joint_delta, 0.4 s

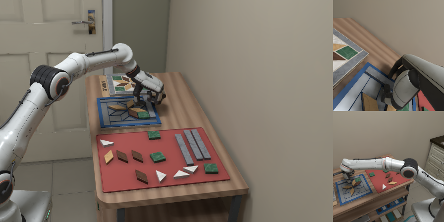R joints -62 48 54 -51 67 44, 509 671 20, 0 0 -100, 98 22 0, 12, tips 25 43 155, 25 90 157, 9 63 95, -14 58 85, -31 57 76. Torso joints 378. Base. Camera 520 -858 891, 4 86 -50, 100 -1 6

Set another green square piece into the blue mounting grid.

R501491499501510489498t500500500i499500500m499499509r500500505l501499507
